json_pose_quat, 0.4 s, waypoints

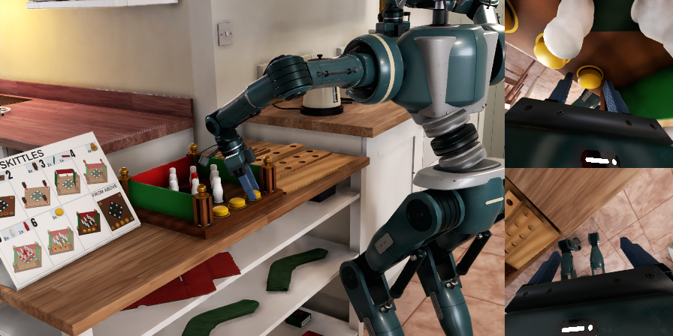R 389 -150 1048, 0 0 -100, 0 -100 0, 110. L 161 512 773, -21 -32 -93, 83 -56 0, 57. Base. Camera -1144 1167 1295, 85 -43 -30, -46 -89 -4
{"right": {"position": [0.389, -0.150, 1.048], "rotation": [0.000, -1.000, 0.000, 0.000], "gripper": 0.110}, "left": {"position": [0.161, 0.512, 0.773], "rotation": [0.091, 0.865, 0.463, -0.170], "gripper": 0.057}, "base": [0.000, 0.000, 0.000]}

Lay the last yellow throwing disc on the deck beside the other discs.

{"left": {"position": [0.161, 0.512, 0.782], "rotation": [0.091, 0.866, 0.462, -0.170]}}
